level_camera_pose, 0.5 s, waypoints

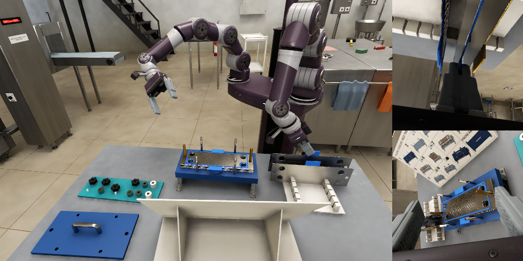R -137 353 788, 37 54 -76, -72 68 13, 93. L 394 507 654, 61 79 -9, 15 -1 99, 3. Base. Camera 651, -2 52 85, 100 4 0
R466588447537554424428568513093 L598627413561579491515499599003 B500500500

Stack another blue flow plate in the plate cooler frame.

R466588447537554424428568513094 L597602413564576486524497597000
